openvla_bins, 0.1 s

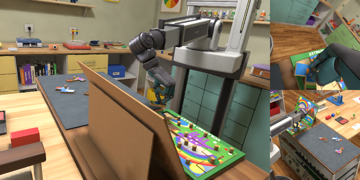R 107 38 743, -11 93 36, 93 23 -30, 5, tips 15 38 122, 24 57 122, 6 57 123, -8 29 72, -17 31 64. Base. Camera 360, 9 -94 -34

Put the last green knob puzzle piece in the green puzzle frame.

133 129 127 129 115 124 0 128 128 128 128 128 128 128 128 128 128 128 128 128 128 128 128 128 128
